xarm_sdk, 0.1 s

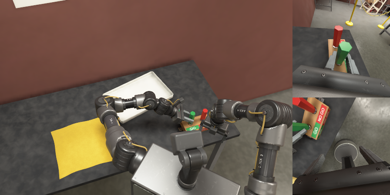R 457 -6 178, 0 0 -100, 0 -100 0, 110. L 564 140 93, 41 -73 -54, -87 -49 1, 30. Base. Camera -356 -37 1402, 55 28 -78, 48 -88 2
right.set_servo_cartesian([457.4, -5.9, 177.8, 180.0, 0.0, 0.0])
right.set_gripper_position(850)
left.set_servo_cartesian([564.3, 140.4, 93.0, 179.4, -57.4, -59.9])
left.set_gripper_position(230)
base.move(0.0, 0.0, 0.0)

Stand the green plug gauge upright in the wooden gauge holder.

right.set_servo_cartesian([457.1, -5.8, 177.9, 180.0, 0.0, 0.0])
left.set_servo_cartesian([563.7, 140.0, 87.8, 179.4, -57.6, -59.9])
left.set_gripper_position(0)
base.move(-0.3, 0.0, 0.0)
